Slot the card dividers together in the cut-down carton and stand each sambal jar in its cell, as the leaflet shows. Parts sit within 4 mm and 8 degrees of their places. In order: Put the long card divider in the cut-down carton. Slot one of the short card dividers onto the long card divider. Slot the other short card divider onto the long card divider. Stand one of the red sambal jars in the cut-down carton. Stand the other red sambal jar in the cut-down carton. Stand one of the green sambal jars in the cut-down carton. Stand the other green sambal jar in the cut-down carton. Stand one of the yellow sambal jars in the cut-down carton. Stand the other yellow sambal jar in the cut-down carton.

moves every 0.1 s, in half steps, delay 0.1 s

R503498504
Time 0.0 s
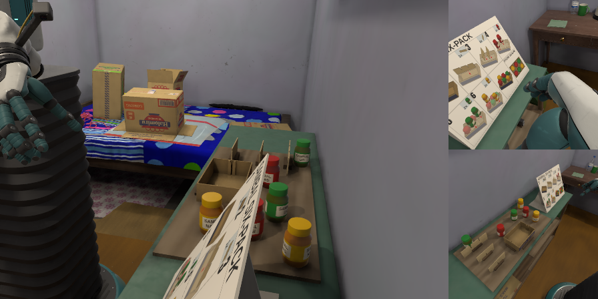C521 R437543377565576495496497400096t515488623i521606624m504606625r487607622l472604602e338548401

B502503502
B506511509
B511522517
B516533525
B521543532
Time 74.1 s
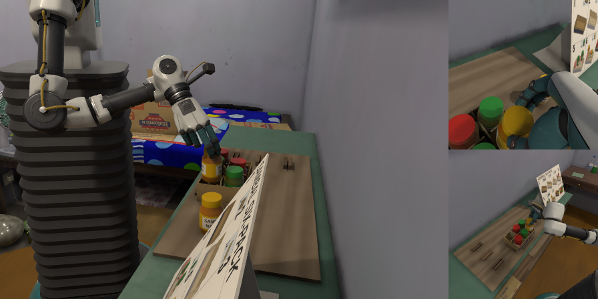C521 R497576449538592509529498404037t514519625i524571625m506571625r490543556l478542551e396557455

R500552502
R498544502
R498530502
R499514504
hold
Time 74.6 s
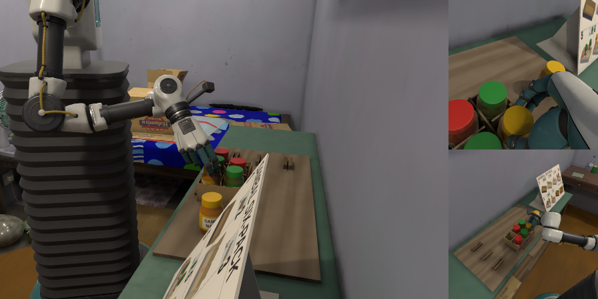C521 R497587449538592509529498404037t514519625i524571625m506571625r490543556l478542551e392559460

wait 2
Rt501512498i499495499m500494499
Rt500499500i500499500m500499500
Rt500498500i500502500m500502500
R500498502t500496500i500504500m500504500
Rt500496500i500507500m500508500r500499502l500499501
Ri500505500r500499504l501498505
Rt501499500m500503500l500499503
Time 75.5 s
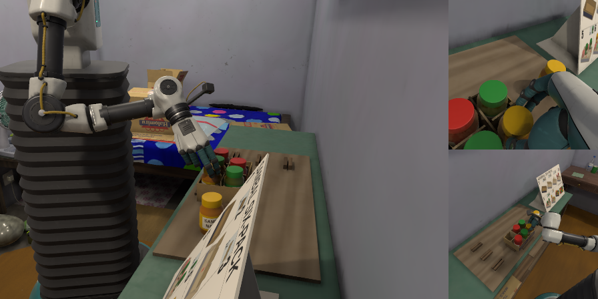C521 R497587449538592509529497404047t514514625i524577625m506577626r490542557l478541552e392559460

Rt501501500r500499506l501499505
R502484500500500502500l501499504
R502458498499504504500r500499505l501499504
R504444476499508508500t500498500i500503500m500503500r500500502
R504452440498514514500r500500502
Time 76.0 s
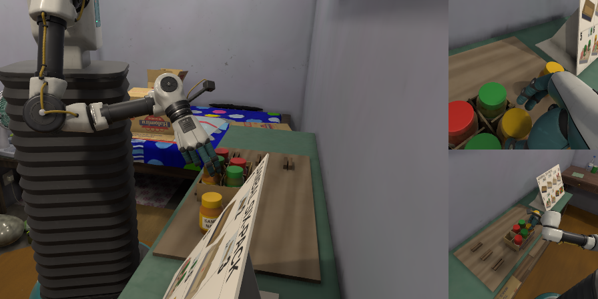C521 R497584449537593508528498404049t515515625i524578625m506578626r490540564l479539558e394559459

R506470406495518519500l500500501
R507482392495520519500
R506488387497520520500
R505490391497520520500
R506498408495518517500
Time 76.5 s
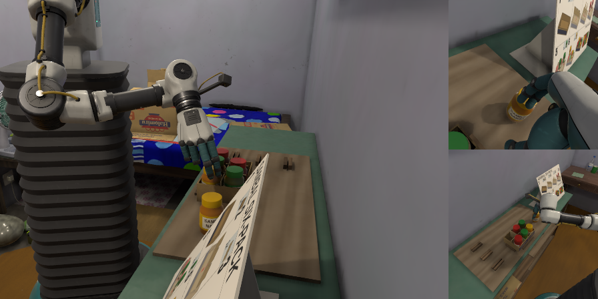C521 R497577426524597502514498401053t515513625i524581625m506581626r490540566l478539560e403545438

R505514438496514513500
R503520470497510508500
R500512490
hold
hold
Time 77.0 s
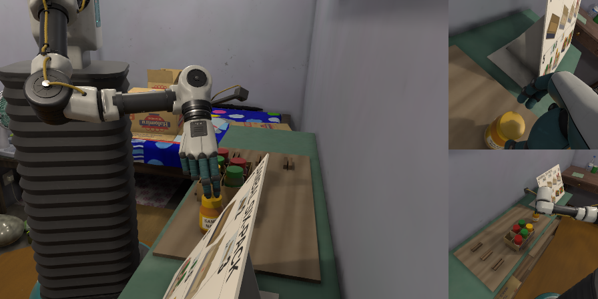C521 R498580412514599497503497400053t515513625i524581625m506581626r490540566l478539560e409542436

hold
hold
hold
R499512504500500502500
R499528504
R502534502
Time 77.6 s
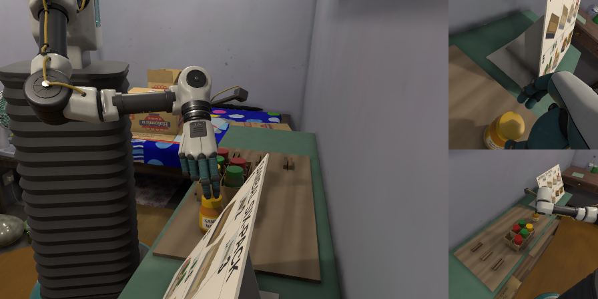C521 R498581411514599497503497400054t515513625i524581625m506581626r490540566l478539560e409542436

R502530502t500505500i500495500m500494500
R500518502
R498508502t500505500i500495500m500494500
Rt500505500i500495500m500494500
R500498502t500504500i500495500m500494500
